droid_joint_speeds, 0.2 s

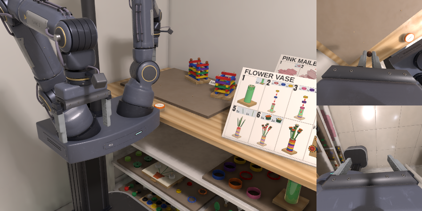R joints 4 10 2 88 -21 82 0, 427 -318 1089, 0 0 -100, 0 -100 0, 110. L joints 67 -17 -59 108 -3 64 -81, -145 452 1022, 0 0 -100, 70 -71 0, 15. Torso joints 494. Base. Camera 1011 -647 1426, -66 64 -39, 70 71 0

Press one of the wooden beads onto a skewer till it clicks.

[0.00, 0.00, 0.00, 0.00, 0.00, 0.00, 0.00, 0.00, 0.03, 0.03, 0.79, 0.00, -0.07, 0.04, 0.79, 1.00, 0.000, 0.000, 0.000, 0.00]
